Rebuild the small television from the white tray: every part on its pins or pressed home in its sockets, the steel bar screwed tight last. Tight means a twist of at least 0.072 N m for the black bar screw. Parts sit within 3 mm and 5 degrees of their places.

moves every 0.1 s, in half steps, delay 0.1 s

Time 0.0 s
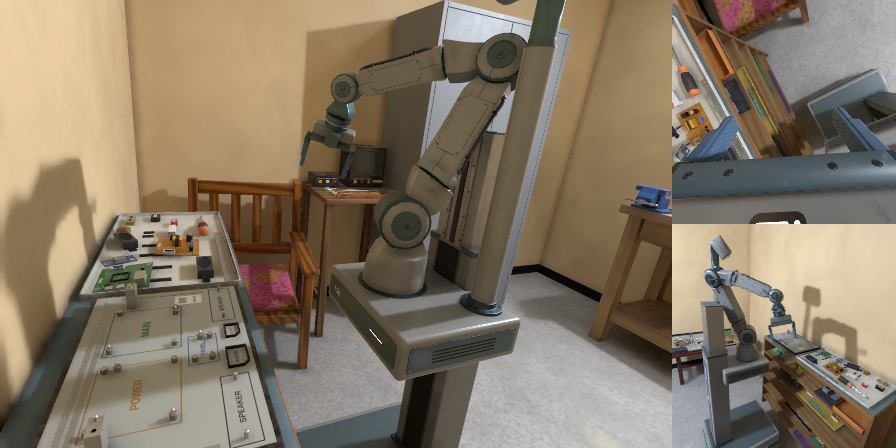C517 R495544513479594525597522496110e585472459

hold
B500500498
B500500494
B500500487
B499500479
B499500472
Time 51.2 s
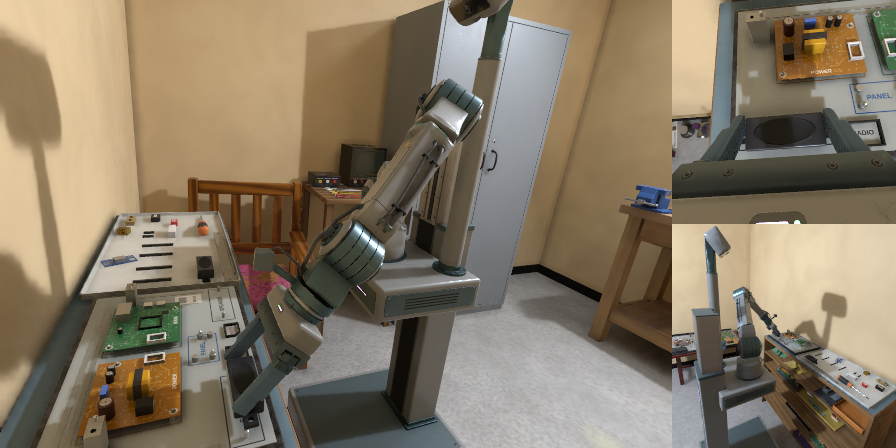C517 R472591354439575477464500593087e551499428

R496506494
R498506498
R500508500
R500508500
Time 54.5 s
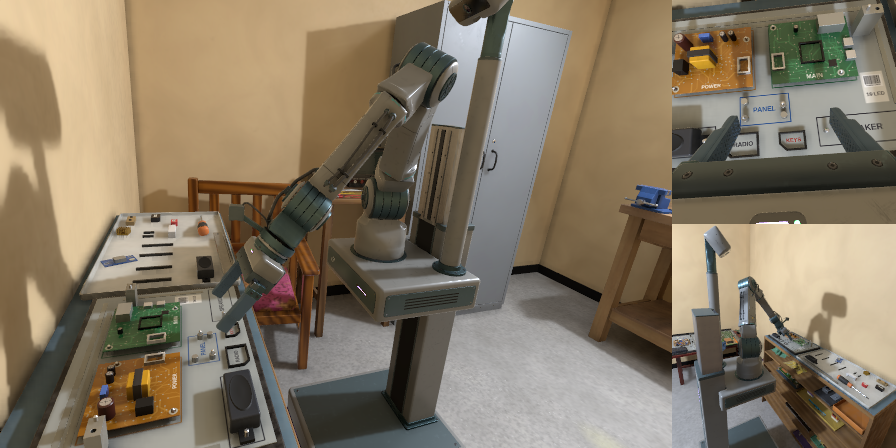C517 R454588400442578478465500594103e541480446

R455496617502502496500
R455498617
R457498617502502498500
R457496617502502496500
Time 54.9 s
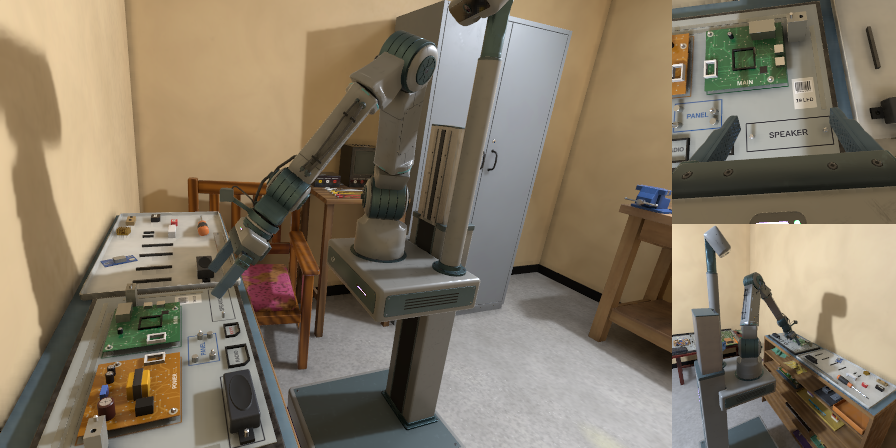C517 R445588422443579479466500594103e534476454

R457496617e442474570
R457498617e446478571
R459498611502502498500e450484569
R464496595e458488565
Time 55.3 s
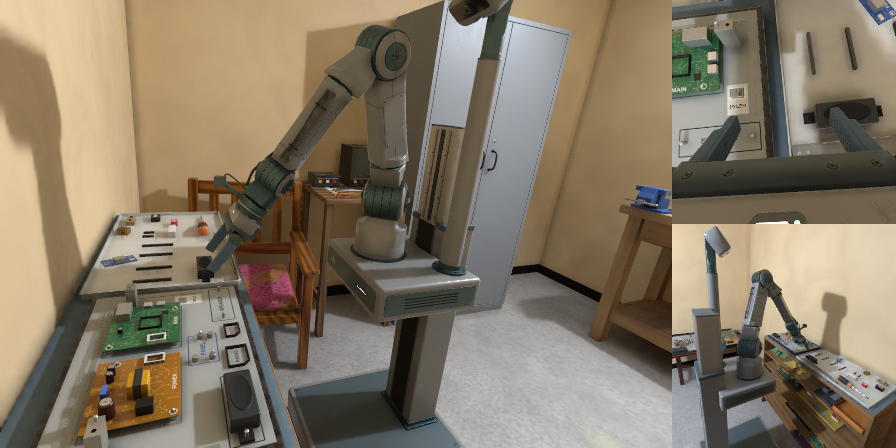C517 R435587449444581481467500594103e520470471

R470496581e467490555
R478498563500500498500e475494541
R483498544e483498528
R489498524e492500516
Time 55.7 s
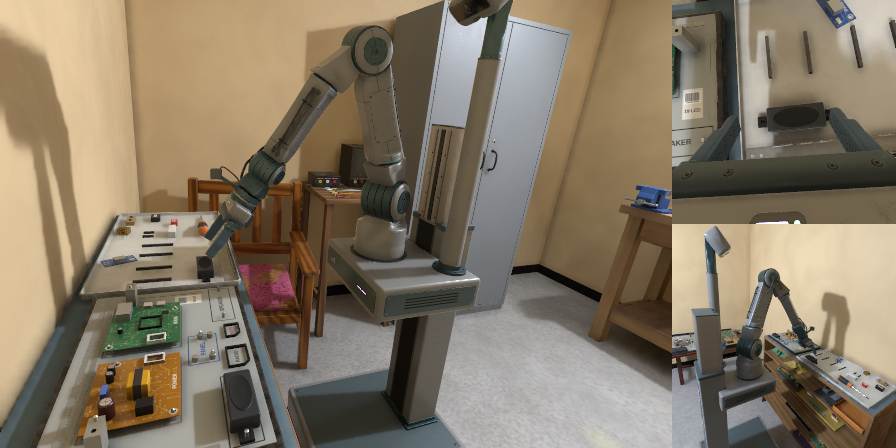C517 R430587462446582481467500594103e515468479

Re498500506
hold
hold
R488518498
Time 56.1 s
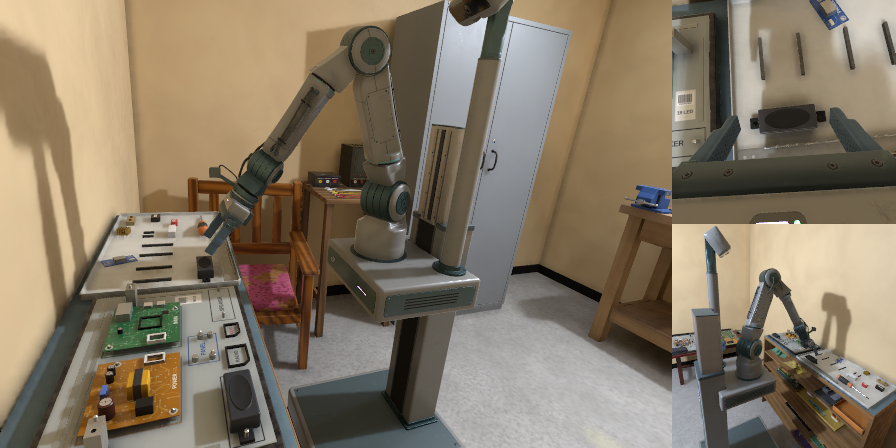C517 R429587464446582481467500595103e514468482

R476536495500498500500
R472550493500496500500
R478552495500496500500
R488546496
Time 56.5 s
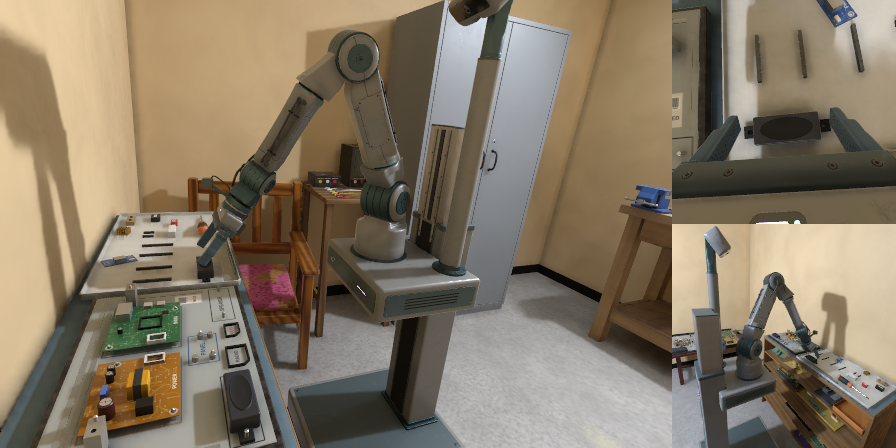C517 R424596463446582480465500594103e505475471

R494536498
R500520500
hold
hold
